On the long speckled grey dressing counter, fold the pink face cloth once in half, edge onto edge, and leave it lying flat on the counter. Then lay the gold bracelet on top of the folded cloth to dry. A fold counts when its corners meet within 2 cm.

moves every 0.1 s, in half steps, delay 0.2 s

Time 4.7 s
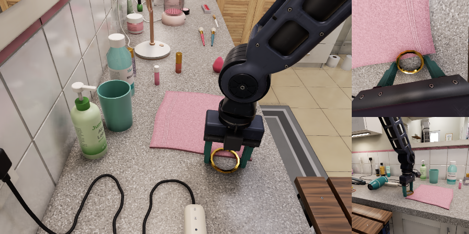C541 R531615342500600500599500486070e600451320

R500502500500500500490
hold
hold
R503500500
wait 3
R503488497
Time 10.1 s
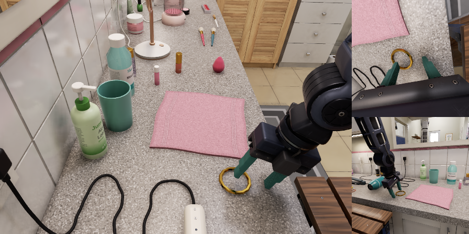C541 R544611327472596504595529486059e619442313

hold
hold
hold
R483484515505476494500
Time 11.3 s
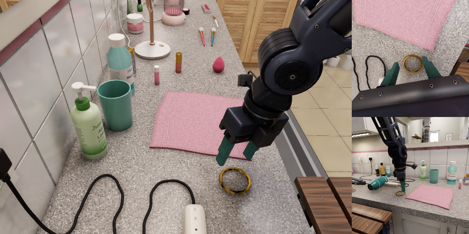C541 R531605337486599501587512548059e615445325

R450502542513430484500
R452504543513430484500
R452506543513432484500
R451508545513432484500
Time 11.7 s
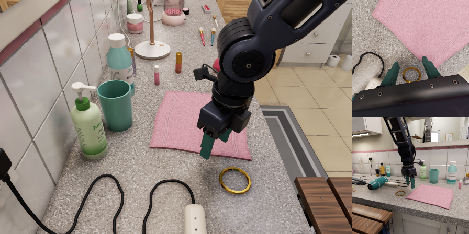C541 R522604345495600505558499581059e608451333

R453508539511434486500
R467506528508454491500
hold
hold
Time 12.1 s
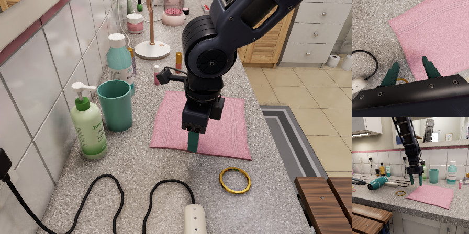C541 R513606353501599511519489598059e601456339

hold
R502526501
R500548503
R502556504
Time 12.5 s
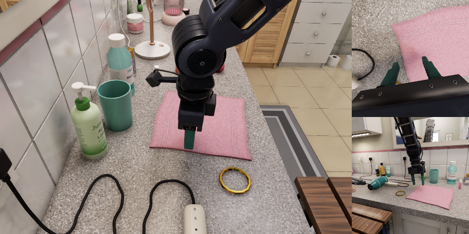C541 R511606354502599512514488598059e601457339

R503542505e460534521
R505522517
R505508525503502500464
R506496528517502498500
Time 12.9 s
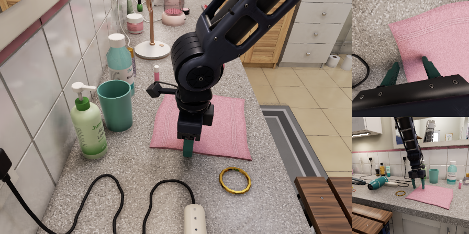C541 R511614354502599512514488598060e596461342

R505484519532500495500
R502482510535500495500
R502486504529500496500
R502500504523500498500
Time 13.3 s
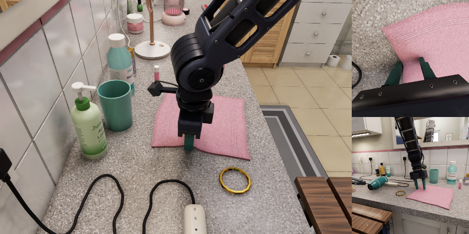C541 R512613358504597522514477596025e594459334

R503512503520500498500
R503514503
hold
hold
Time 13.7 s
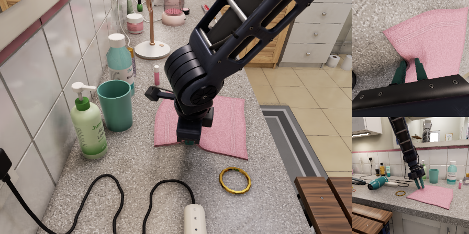C541 R512613359505593536513464592023e590460327

R501502498500500500476
hold
hold
hold
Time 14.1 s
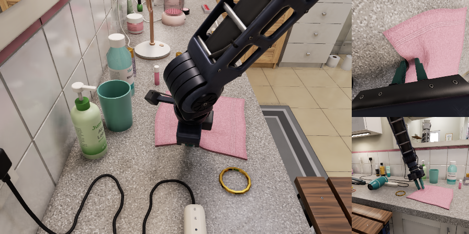C541 R512613359506593537513463592020e590460327

hold
hold
hold
hold
R503498497483500502500
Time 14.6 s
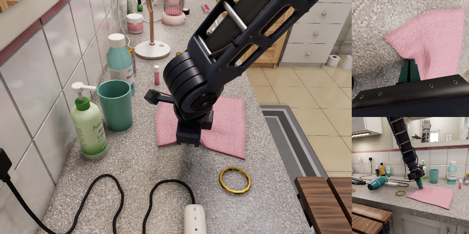C541 R512613359506593537513462592003e590460327

R503490497468500505500
R501484498455500507500
R501482498452500508500
R501480498451500506500
R503482500451500506500
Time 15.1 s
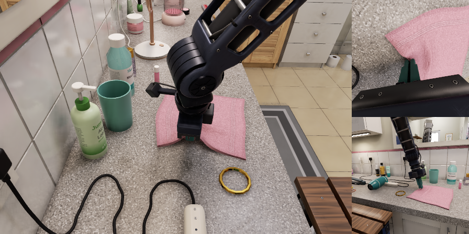C541 R512611358503598520514480597003e598459339

R503484505451500506500
R504488511452500508500
R503490518451500509500
R505494522451500509500
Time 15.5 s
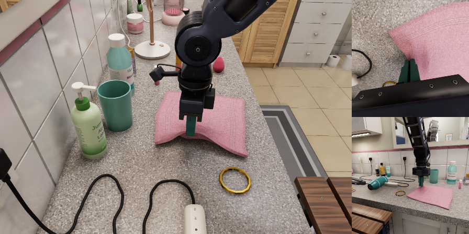C541 R512608358499600491514509599003e607463358

R507496529451500509500
R507498536454500506500
R509500543465500505500
R509502546479500504500
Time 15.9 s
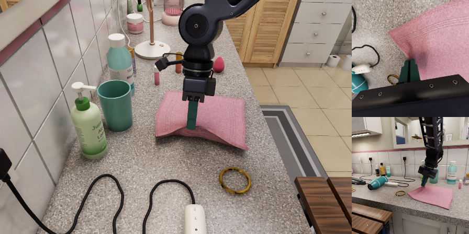C541 R513606363494592462513538592003e617473379

R511500550490500502500
R510498554
R510492560503500500500e495520516
R510490560508500499500
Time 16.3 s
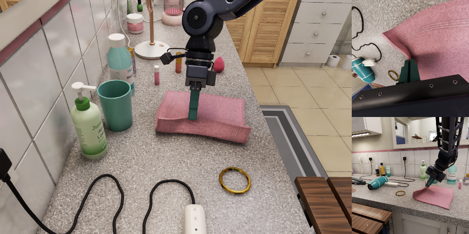C541 R514606371493587451512550586003e621480388

R512486564513500497500
R511486566515500497500
R513488567518500497500
R511490566520500498500
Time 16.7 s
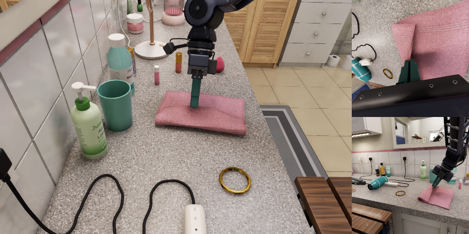C541 R515604382493589455513546588003e623478387

R512498564521500496500
R511508563520500498500
R510520557520500498500
R509528549517500498500
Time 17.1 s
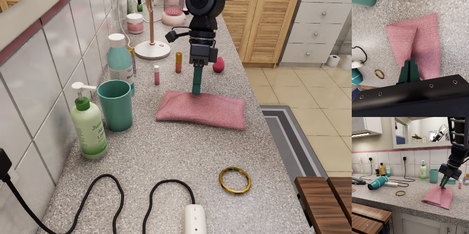C541 R517603394495594466514535593003e622476384

R507536536514500499500
R506538528511500499500
R505528517508500499500
hold
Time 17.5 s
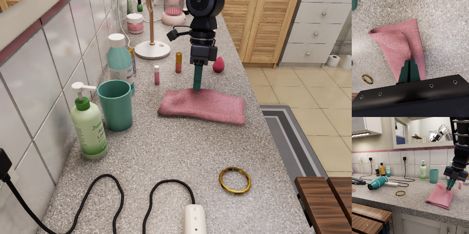C541 R518608403496597475514525596003e620477384

hold
R503502500
hold
hold
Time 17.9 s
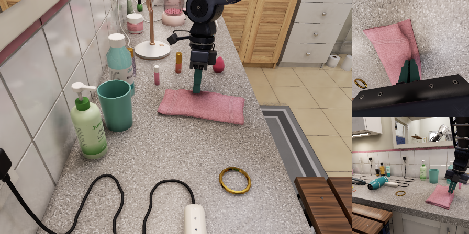C541 R519610404497597478514523596003e619477384

hold
R503502500500500500519
hold
hold
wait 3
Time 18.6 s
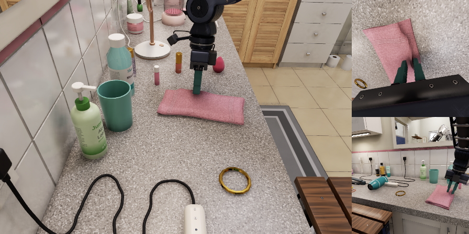C541 R519610404497597477514523596022e619477384

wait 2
R503490503503500500503
R503476503506500499506
R501448496514500499500
R502430481523500498522
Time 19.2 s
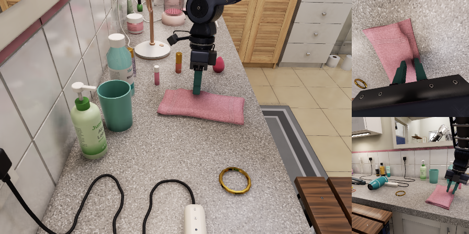C541 R519609404497598478514522597022e619476383

R509430445523500498500
R519452410514500499520
R528472386507500498500
R530482380506500499521
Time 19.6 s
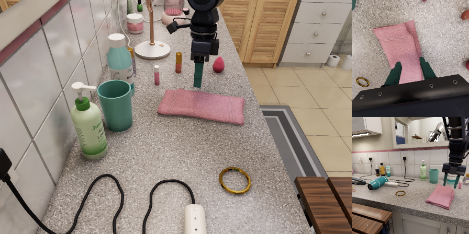C541 R519598399498599490514510598057e620464369

R532488379506500499500
R530492378506500499509
R529498379504500498500
R529502379504500498500
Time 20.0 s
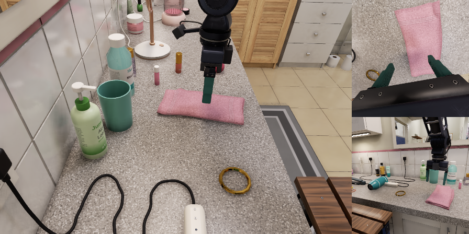C541 R524595377499600494514506599096e622454354

R531512383504500498500e482484452
R529520385
R528530386503500500500
R527536388503500500503
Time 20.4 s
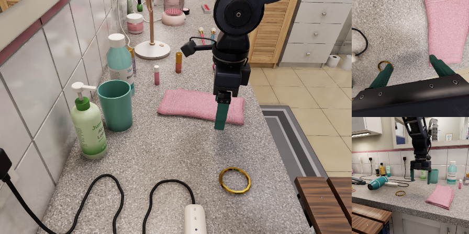C541 R529595355500600497515503599096e622449343

R527544391503500500500
R525548399503500500500
R517534431
R511516468
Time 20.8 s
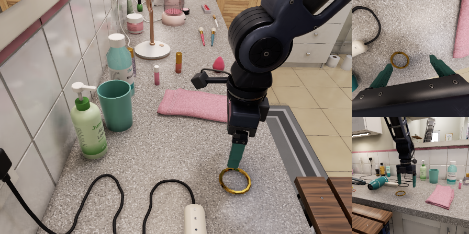C541 R534602335500600499515501599099e617447335

R505504494
hold
hold
hold
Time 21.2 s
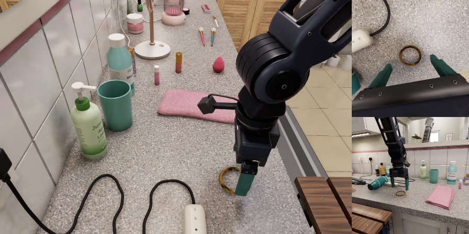C541 R535605329500600500515500599099e616448333

R502500501
hold
hold
R483496543499500502488
R466492586496500502477
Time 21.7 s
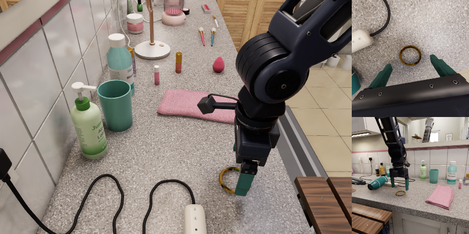C541 R535605329500600500515500599099e616448334

R454490620494500501500
R454492623494500501465
R453492624494500501500
R453494624494500501492
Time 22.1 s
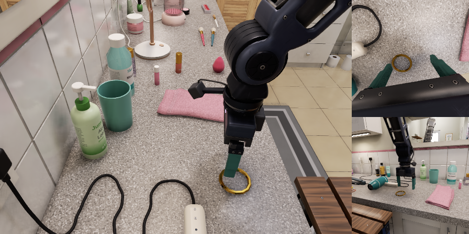C541 R529604344500600497515503599078e616452344

R453498621494500501500
R454500617496500502500
R456502614496500502500
R456502614496500502500
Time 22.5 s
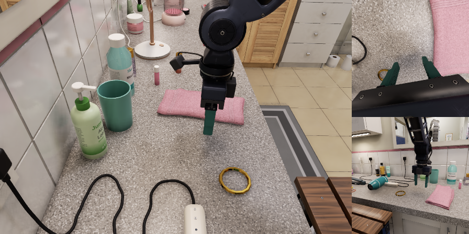C541 R520603366500600494515506599059e614459358

R457504612496500502500
R457504612496500502500e468572574
R456506611496500502500e466576573
R458508605494500501500e464576566
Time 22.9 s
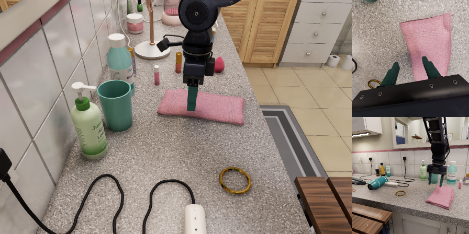C541 R512603387499600491515509598059e612468370

R472506573
hold
hold
hold
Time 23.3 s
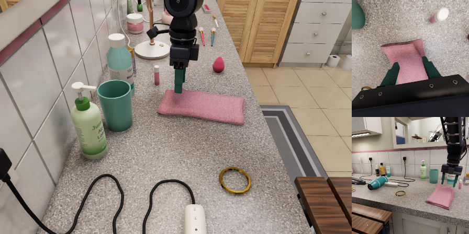C541 R505604403499599487515513598059e609477378

hold
hold
R500524500
R497544500
R497552497
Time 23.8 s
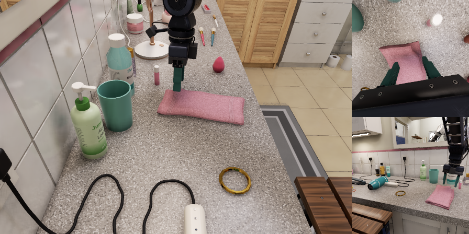C541 R505604403499599488514512598059e609477378

R499538494
R500522484
R499510476497500503464
R497490475483500505500
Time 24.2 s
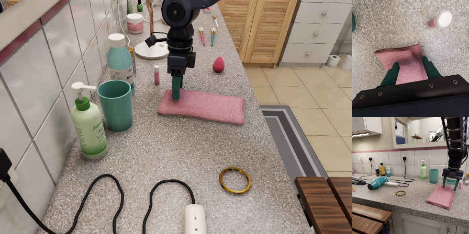C541 R504612403499599488514512598059e606481380

R501478483471500504500
R502478494466500503500
R501486496471500504500
R501504496478500505500
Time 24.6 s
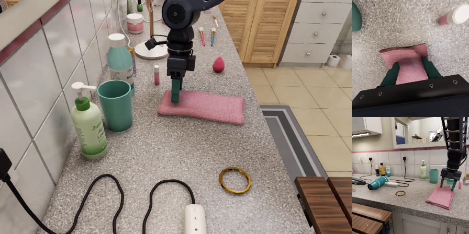C541 R504610399497597477514523596052e610483385

R503514497482500503500
hold
R503508500
hold
